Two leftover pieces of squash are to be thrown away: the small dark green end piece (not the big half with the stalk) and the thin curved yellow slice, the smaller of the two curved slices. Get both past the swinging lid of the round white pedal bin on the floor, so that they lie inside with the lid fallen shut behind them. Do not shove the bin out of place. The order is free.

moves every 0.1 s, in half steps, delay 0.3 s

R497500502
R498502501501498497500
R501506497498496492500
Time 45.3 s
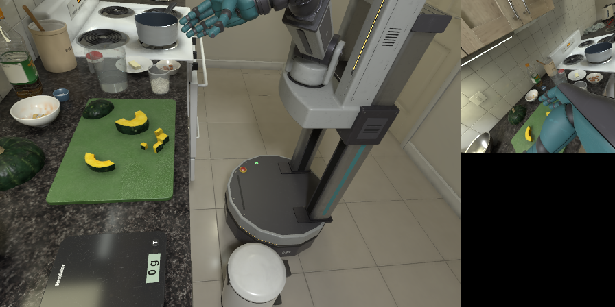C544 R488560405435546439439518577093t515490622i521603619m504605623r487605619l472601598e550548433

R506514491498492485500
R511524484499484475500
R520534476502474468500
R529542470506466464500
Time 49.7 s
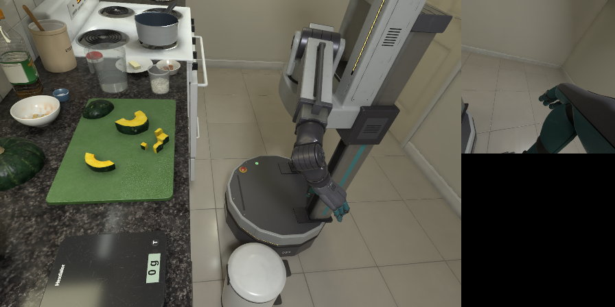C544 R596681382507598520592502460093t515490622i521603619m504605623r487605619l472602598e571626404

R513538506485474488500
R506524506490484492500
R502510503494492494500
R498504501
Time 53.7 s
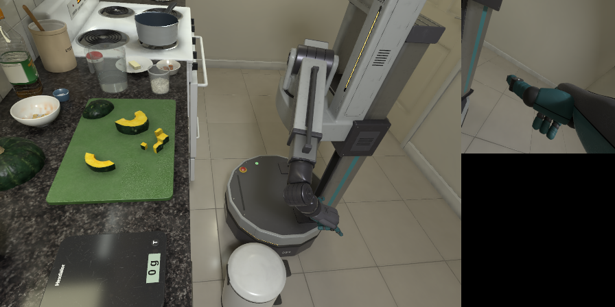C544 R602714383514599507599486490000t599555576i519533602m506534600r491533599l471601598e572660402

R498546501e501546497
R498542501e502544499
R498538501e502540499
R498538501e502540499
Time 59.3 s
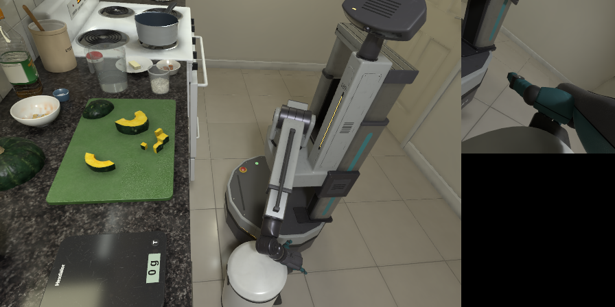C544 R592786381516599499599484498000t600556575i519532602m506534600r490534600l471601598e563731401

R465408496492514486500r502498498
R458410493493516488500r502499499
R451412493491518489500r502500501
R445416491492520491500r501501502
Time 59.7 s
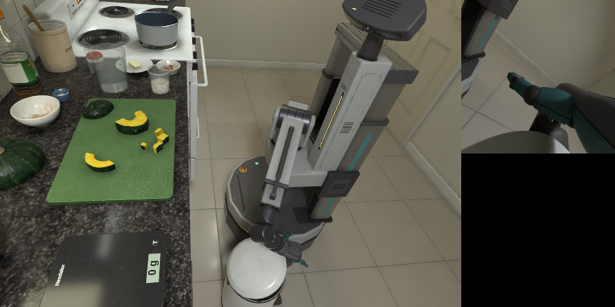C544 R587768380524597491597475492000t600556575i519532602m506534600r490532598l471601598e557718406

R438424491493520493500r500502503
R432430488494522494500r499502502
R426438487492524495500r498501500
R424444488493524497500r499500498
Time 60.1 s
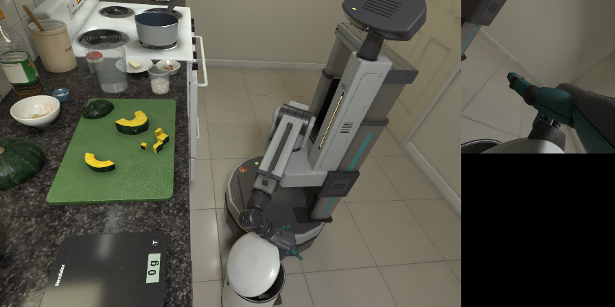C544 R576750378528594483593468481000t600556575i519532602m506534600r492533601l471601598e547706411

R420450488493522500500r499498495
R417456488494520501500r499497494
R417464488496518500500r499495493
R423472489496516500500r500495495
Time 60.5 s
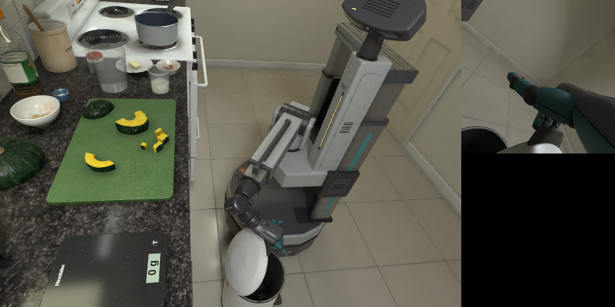C544 R558736375526593472587465466000t600556575i519532602m506534600r490534599l471601598e535697415

R436480492497512502500r502496499
R452488494498510501500r503498502
R465488496498508501500r502501505
R475484497497506499500r500505508
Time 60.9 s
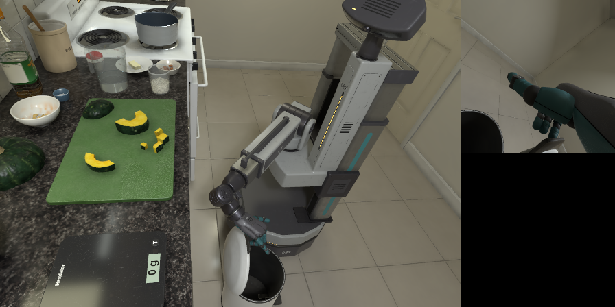C544 R543731372523592468584465458000t600556575i519532602m506534600r490529595l471601598e524693417

R493474500498504497500r499504504
R506464501499502494500r499502500
R511448503498500492500
R507438503498500489500
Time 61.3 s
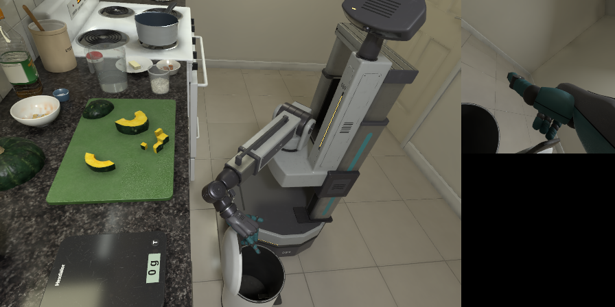C544 R540727372523591466581463455000t600556575i519532602m506534600r491533602l471601598e520690417

R501446502
R500462500499500494500
R500482500
R498494501
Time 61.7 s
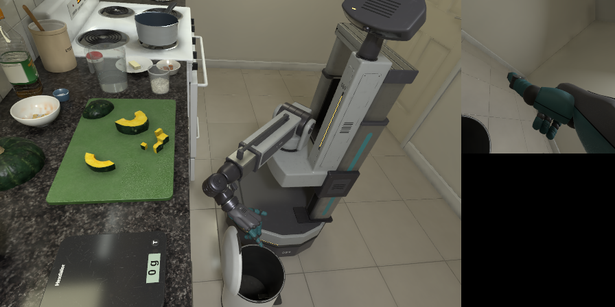C544 R541716372527590465579459455000t600556575i519532602m506534600r491533600l471601598e520683418

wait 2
R498496501
R498486501e502488499
R498472501e502474499
R498460501e502462499
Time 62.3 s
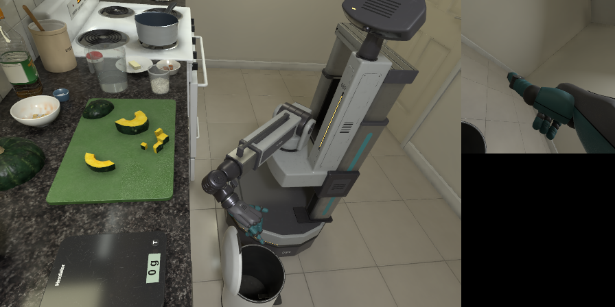C544 R541714372529589465579457455000t600556575i519532602m506534600r491533600l471601598e520681418

R498452501e502454499
R498452501e502454499
R498456501e502458499
R498466501e503466501
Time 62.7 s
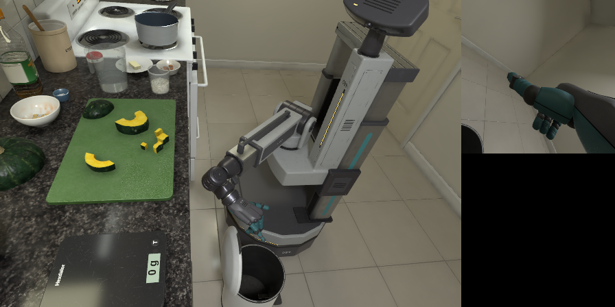C544 R541708372528589465579457455000t600556575i519532602m506534600r491533600l471601598e520674418

R498464501e503464501
R499460503e500460500
R499458503e503458501
R498456501e502456499
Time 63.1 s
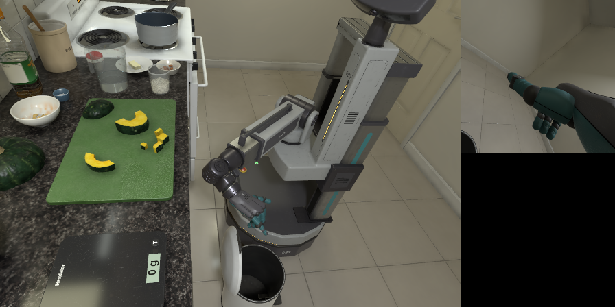C544 R541699372528589465579457455000t600556575i519532602m506534600r491533600l471601598e520666418

R498452501e502454499
R498460501e502460499
R498462501e500462500
R498460501e500458500
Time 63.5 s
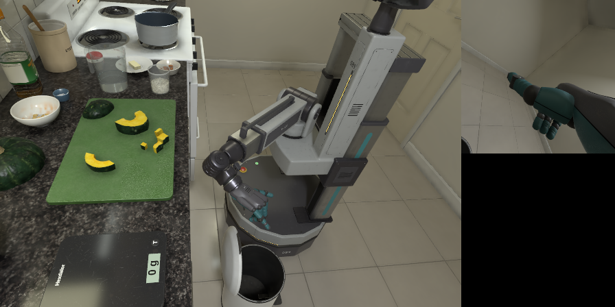C544 R541688372529589465579457455000t600556575i519532602m506534600r491533600l471601598e520656418

R498464501e500462500
R498476501
hold
hold
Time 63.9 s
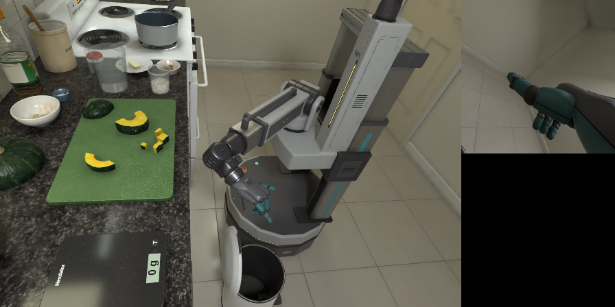C544 R542681372529589465579457455000t600556575i519532602m506534600r491533600l471601598e520648418

hold
hold
R497490502499502506500t498497504i501505506m500506507r499507506l501494504
R492480502498504513500t485485524i502539522m498533521r497534518l503473509
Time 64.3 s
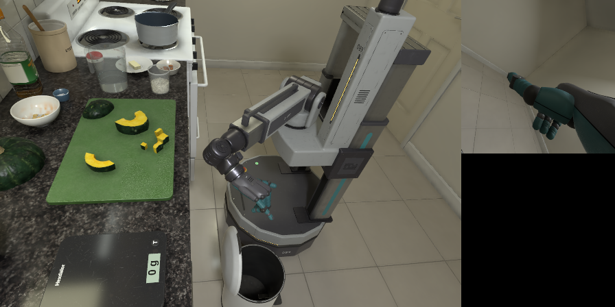C544 R542680372529589465579457455000t600556575i519532602m506534600r491533600l471601598e520647418

R486462504499510522500t464474538i501541520m498535521r497535517l503478508
R478448506500514531500t440470539i501535511m499529513r498529511l502489504
R468430513499522540500t430472525i500520502m500523505r500523504l501502500
R456420520501528547500t450479510i500514500m500518502r500517502l500507499
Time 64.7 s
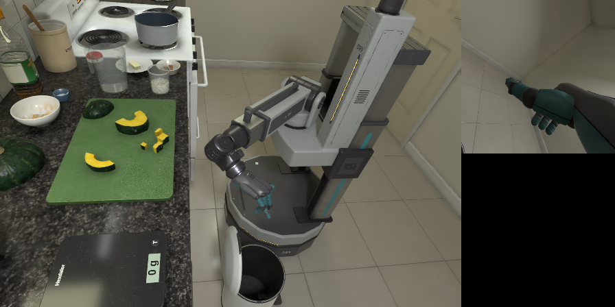C544 R539674372516592463581466452015t577536606i521568622m504564620r488564617l472580606e522641419

R442416529502536546500t475484501i500512500m500516501r500517501l500508498
R432418535502542541500t492487499i500511499m500513500r500514500l500509497
R420420542503546536500t498488500i500511499m500512500r500512500l500509497
R411424546503552531500t497489500i500510498m500512500r500512500l500508497
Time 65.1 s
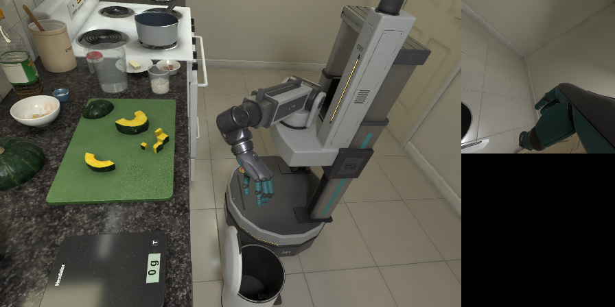C544 R528658376479591465575492434061t517510622i521586623m504586623r487586620l472587605e530622427

R405432547503556524500t499492500l500506497
R399440550503558517500m500504500
R395446551505558511500
R393452552504560507500
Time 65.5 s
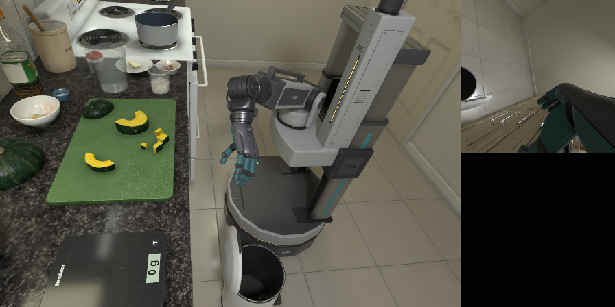C544 R511644385453586479550506413084t515498622i521597621m504598623r487599620l472596601e533608435

R395456551502560503500
R395462551500560500500
R395466551499560498500
R395470551498562497500
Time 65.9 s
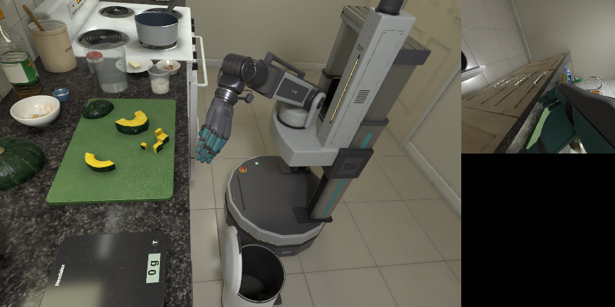C544 R487633398445584506504509401087t515496622i521598621m504599623r487600620l472597601e527599438

R394474549495562496500
R396478548495560496500
R397482550495558496500
R398484549494560494500
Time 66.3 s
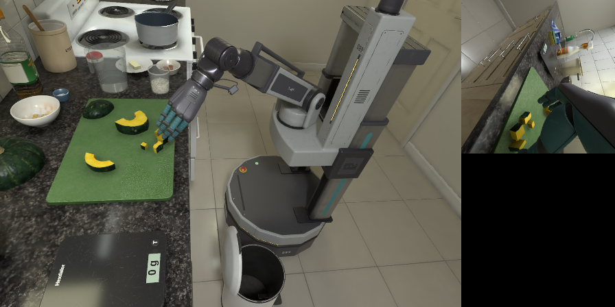C544 R465626409456586526461507408087t515496622i521598621m504599623r487600620l472597601e514592437

R400488548492560495500
R400490548491560496500
R402494547490558499500
R403500545490558499500
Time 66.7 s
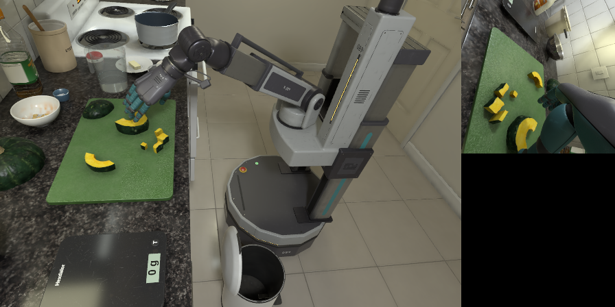C544 R448623418471589536430506429087t515496622i521598621m504599623r487600620l472597601e498587435

R408504545490558499500
R410508544488560500500
R414514544489560502500
R419518540489558502500
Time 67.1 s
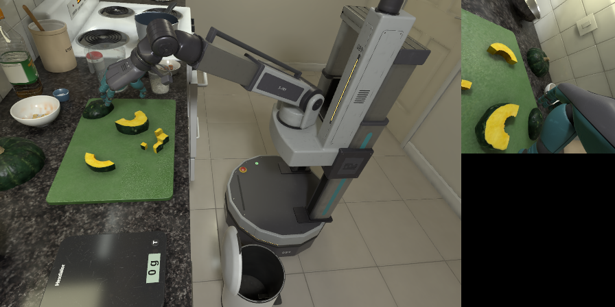C544 R427623429490592538405503468087t515496622i521598621m504599623r487600620l472597601e479585434

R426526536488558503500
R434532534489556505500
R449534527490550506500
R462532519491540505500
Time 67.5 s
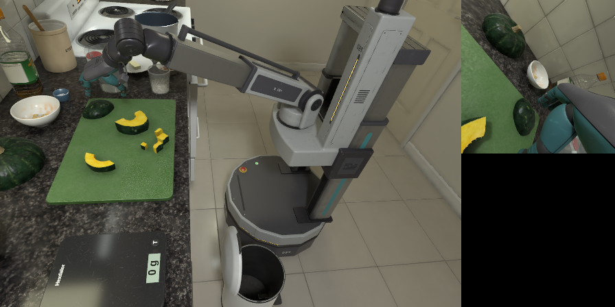C544 R413626436502595532400501505087t515496622i521598621m504599623r487600620l472597601e461587432

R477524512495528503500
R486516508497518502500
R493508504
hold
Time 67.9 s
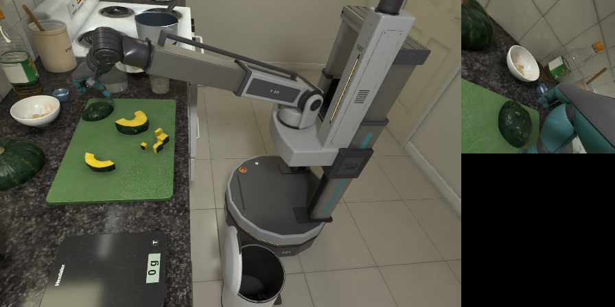C544 R405632439508597524406499535087t515496622i521598621m504599623r487600620l472597601e450592431

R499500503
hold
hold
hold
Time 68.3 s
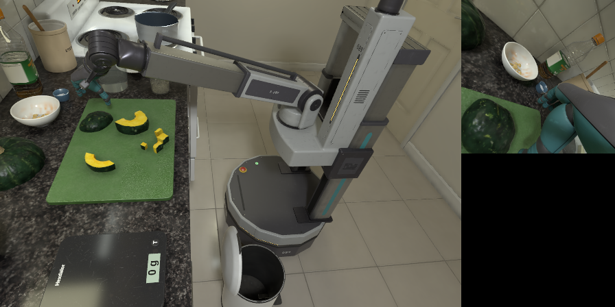C544 R404634440508597523408498538087t515496622i521598621m504599623r487600620l472597601e449593431

hold
R499500503
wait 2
R502500492498502501500
R505500481494502501500
R507500465489502505500
R510500452484504505500
R512500443484504505500
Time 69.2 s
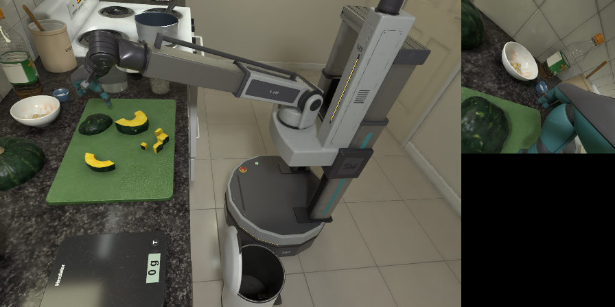C544 R405634438508597522408498539087t515496622i521598621m504599623r487600620l472597601e450593430

R510500444484504505500
R509500457489504505500
R507500472492502502500
R503500489
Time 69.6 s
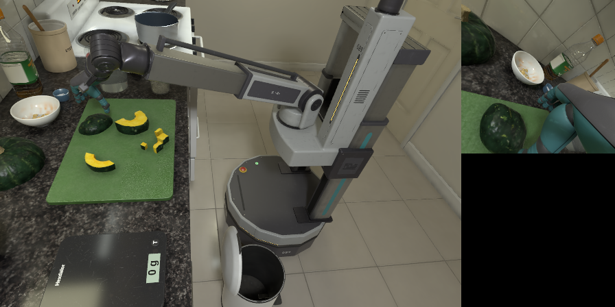C544 R407634427505599512409499541087t515496622i521598621m504599623r487600620l472597601e453592424

hold
hold
hold
R498504501
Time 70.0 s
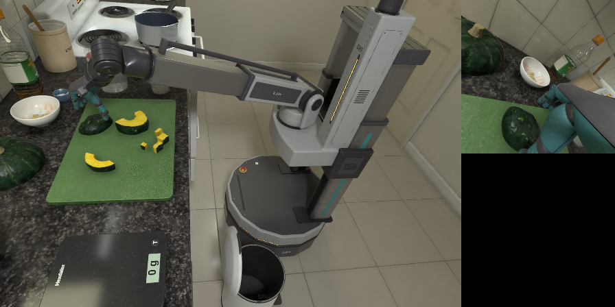C544 R408634422503600507410500543087t515496622i521598621m504599623r487600620l472597601e454592421

R497508499
R497512499
R498512501
R498512501
R498510501
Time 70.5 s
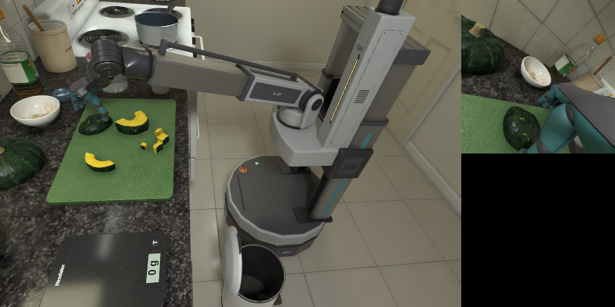C544 R408636421503600507410500543087t515496622i521598621m504599623r487600620l472597601e454594421

R498510501
R498512501
R498512501
R499510503
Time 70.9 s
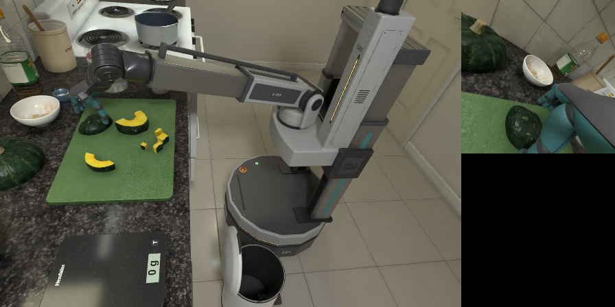C544 R407638421503600507410500543087t515496622i521598621m504599623r487600620l472597601e454596421

R499510503
R499510503
R498510501
R498510501
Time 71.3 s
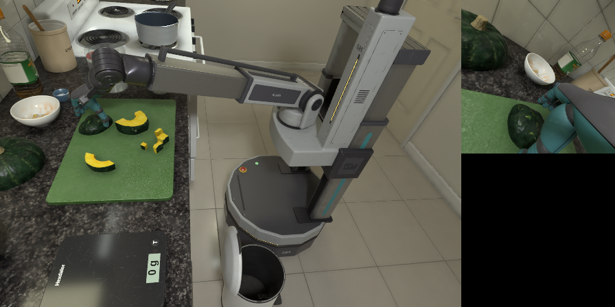C544 R407640421503600507410500543087t515496622i521598621m504599623r487600620l472597601e454598421

R498512501
R499512503
R499512503
R498510501
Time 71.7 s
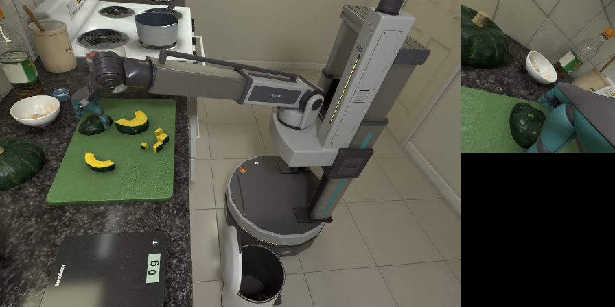C544 R407643421503600507409500543087t515496622i521598621m504599623r487600620l472597601e454600421

R500510500
R501510502
R499500503
hold
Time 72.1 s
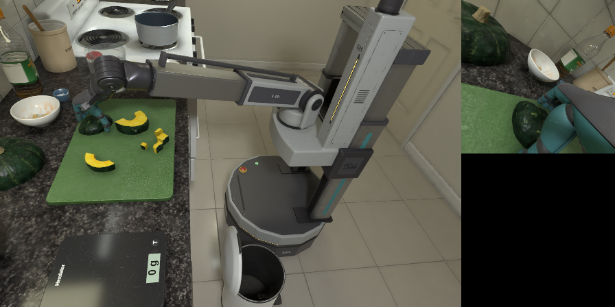C544 R407645421503600507410500543088t515496622i521598621m504599623r487600620l472597601e454602421

hold
hold
hold
hold
Rr500501500
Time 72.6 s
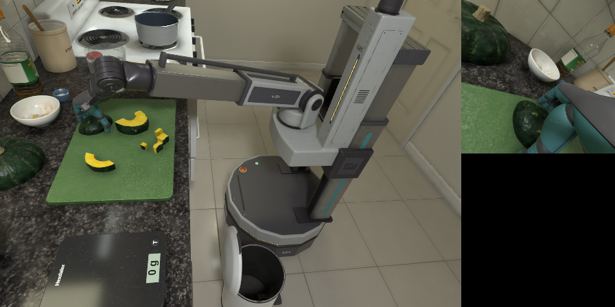C544 R407645421503600507410500543087t515496622i521598621m504599623r487601620l472597601e454602421

Rt500503500i500497501m500497500r500497500l500497501
R498500501498500501500t500504500i500495501m500496500r500496500l500496502
Rm500496500l500498501
R499500503t500505500i500496501m500496500r500496500
Rt500505500i500497501m500496500r500496500l500498501
Ri500495501m500496500l500496502
Rt500504500m500496500r500496500
Rt500504500i500495501m500495500r500496500l500496502
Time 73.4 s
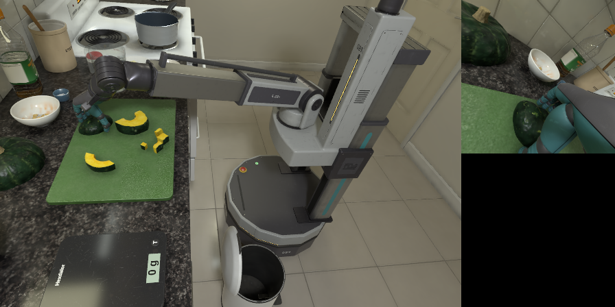C544 R407645421503600507410500543077t515501622i521592622m504593623r487594620l472594602e454602421

Rt500504500i500495500m500495500l500496501
Rt500504500m500500499r500496500l500496501
Rt500505500i500499500m500499500r500495500l500496501
Rt501514500i500496501m500497500r500495500
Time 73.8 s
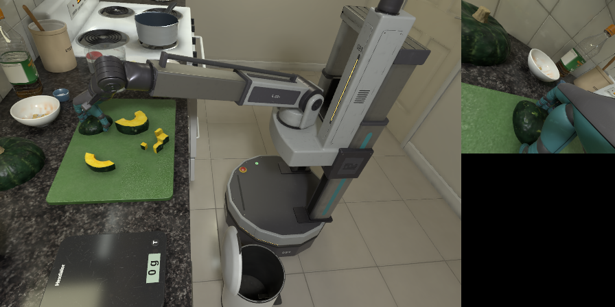C544 R407645421503600507410500543070t515503622i521587623m504589623r487590620l472589604e454602421

Rt501522498i500490501m500493500
Rt501523498i500488501m500492500
Rt501523497i500486500m500490499r500497500l500499501
Rr500496500l500498501
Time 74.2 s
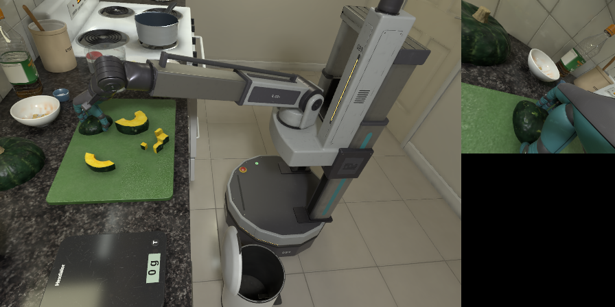C544 R407645421503600507410500543067t515506622i521587623m504590623r487585620l472585605e454602421

Ri499486500r500497500
hold
hold
R498496501
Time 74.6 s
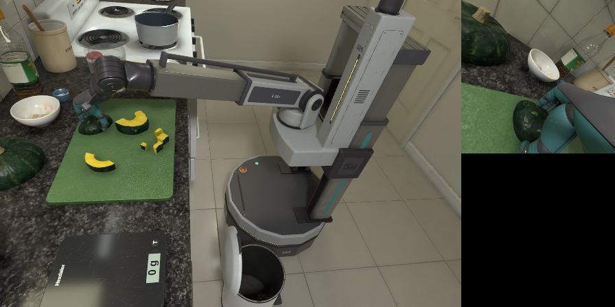C544 R407645421503600507409500543066t515507622i521586623m504589623r487584620l472583606e454602421

R498486501
R498470501
R499450503
R499438503
R499436503t499523497m501490499
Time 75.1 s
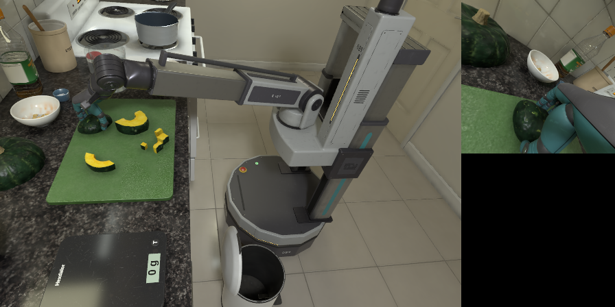C544 R407641421503600507410500543066t516507622i521586623m504589623r487584620l472583606e454599421

R501448502
R500464500
R498480501
hold
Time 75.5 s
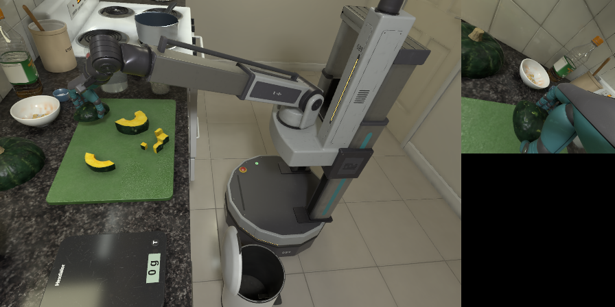C544 R407630421503600507410500543066t515507623i521586623m504589623r487584620l472583606e454588421

hold
R501498502
R504494500501496502500
R512486497504488502500
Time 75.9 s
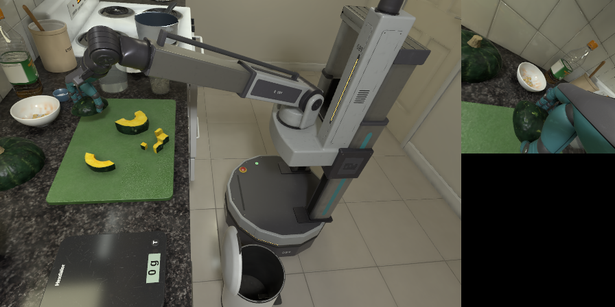C544 R407627421503600507410500543066t515507623i521586623m504589623r487584620l472583606e453586421

R528474492505478504500
R545464486506468506500
R566460478510456505500
R582460473513448506500
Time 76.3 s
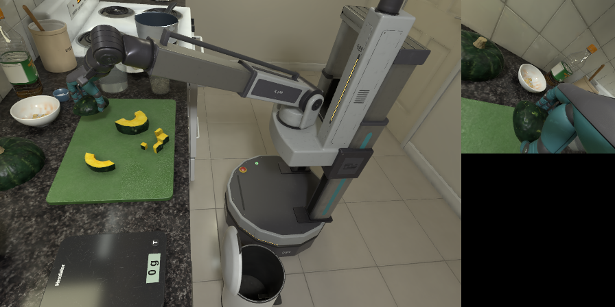C544 R410625420500600509406497535066t515507623i521586623m504589623r487584620l472583606e458585421

R595466467513444506500
R600474464515444505500
R601484461517444504500
R601492461518444503500
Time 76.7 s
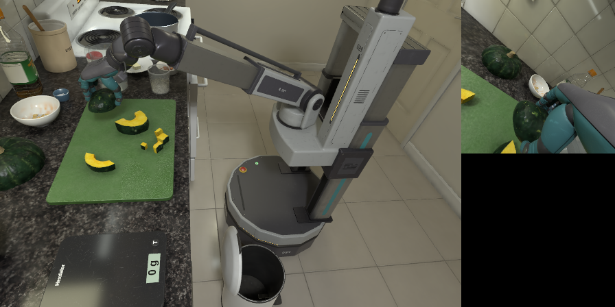C544 R429616413490598517401490494066t515507623i521586623m504589623r487584620l472583606e478580423

R603502462517444501500
R605510461517446501500
R605518461519446500500
R603524462519444500500
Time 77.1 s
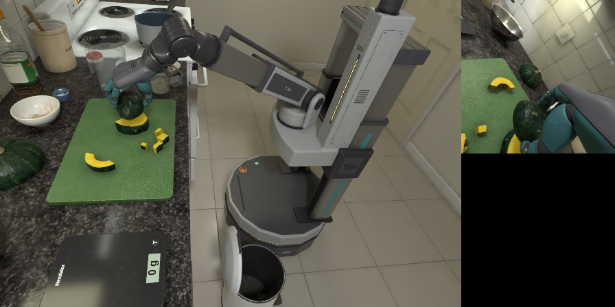C544 R451615405478595523412491453066t515507623i521586623m504589623r487584620l472583606e499581424

R603530465519444500500
R603536465519446500500
R600542464521446499500
R598546465522446501500
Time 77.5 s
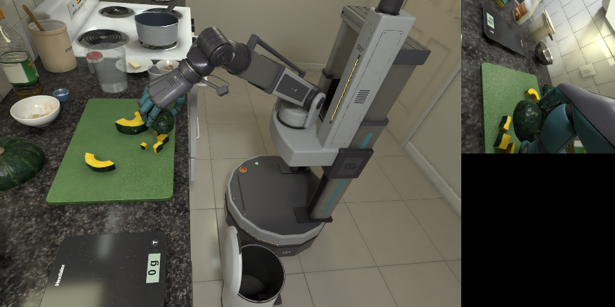C544 R473620397466591526438499422066t515507623i521586623m504589623r487584620l472583606e517585424

R596552469522444501500
R596558469521444499500
R593564471521446499500
R591568472521446499500
